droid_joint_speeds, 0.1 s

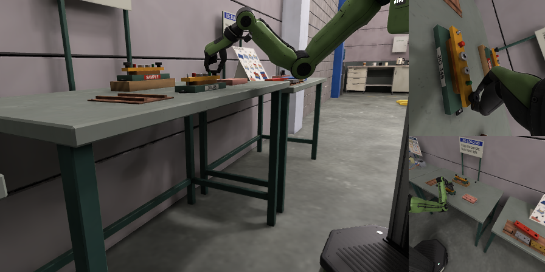R joints 31 27 101 -94 -10, 577 -403 929, -5 -48 -88, 99 -10 -1, 10, tips 13 30 124, 15 65 124, 6 45 63, -10 43 56. Torso joints 648. Base. Camera 829 709 944, -18 -95 -24, -98 19 -2

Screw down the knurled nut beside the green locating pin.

[-0.05, 0.07, -0.03, 0.07, 0.03, 1.00, 0.000, 0.000, 0.000, 0.000, 0.000, 0.000, 0.000, 0.000, 0.000, 0.000, 0.000, 0.000, 0.000, 0.000, 0.000, 0.00]
